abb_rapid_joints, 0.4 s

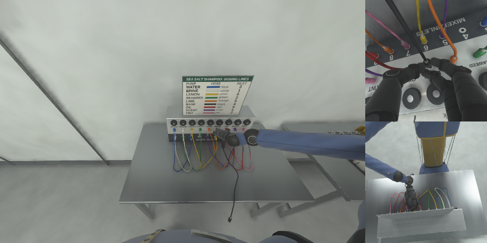R joints 67 63 -100 123 -15 -60 37, 764 -305 1040, 78 -3 -63, 24 94 25, 0, tips 0 -12 176, 15 18 179, -15 -1 175. Torso joints 925. Base. Camera 139 -10 1746, 73 -1 -68, -1 -100 0
MoveAbsJ [67.4,62.5,-100.0,122.7,-15.0,-60.2,37.1], vmax, fine, tool0;
g_MoveTo 0.0;
Set_thumb [0.0,-12.5,175.6];
Set_index [15.2,18.3,178.6];
Set_middle [-15.2,-1.4,175.1];
Set_torso [924.7];
Set_base [0.0,0.0,0.0];

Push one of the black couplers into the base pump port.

MoveAbsJ [67.5,61.8,-99.1,121.7,-17.1,-59.6,38.7], vmax, fine, tool0;
Set_thumb [0.0,-3.5,172.0];
Set_index [15.2,5.6,173.6];
Set_middle [-15.2,-3.2,174.6];
Set_base [0.0,-0.1,0.0];
